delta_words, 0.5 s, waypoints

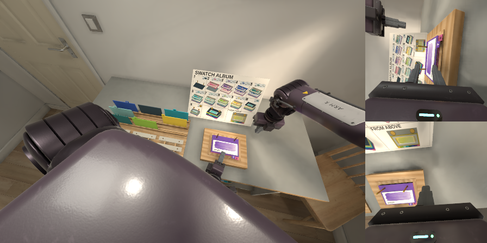R 382 599 317, 0 100 1, 98 0 -21, 0. L 197 666 204, 48 27 84, -7 96 -27, 31. Base. Head 39 58. Camera 753, 0 85 53, 100 0 0

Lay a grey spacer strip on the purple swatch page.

R left 2 away 2 tipaway 0 L left 108 up 27 away 17 tipnear 13 cw 13 tipleft 7 open 2 B500500500
